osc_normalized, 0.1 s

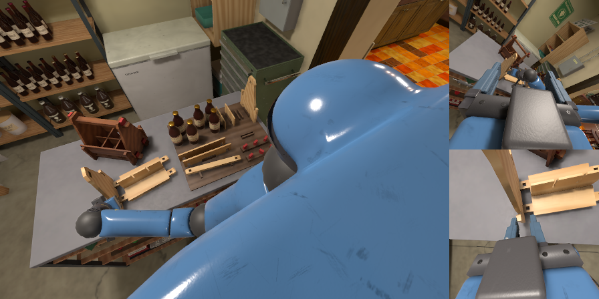R 552 105 148, 59 -12 -80, -21 -98 0, 26. L 312 344 444, 86 -50 -13, -37 -76 53, 94. Base. Camera 77 -49 878, 37 -39 -84, -72 -69 0

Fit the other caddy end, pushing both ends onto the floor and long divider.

[-0.008, -0.132, 0.001, 0.001, -0.001, -0.005, 0.32, 0.000, 0.000, 0.000, 0.000, 0.000, 0.000, -1.00, 0.000, 0.000, 0.000]
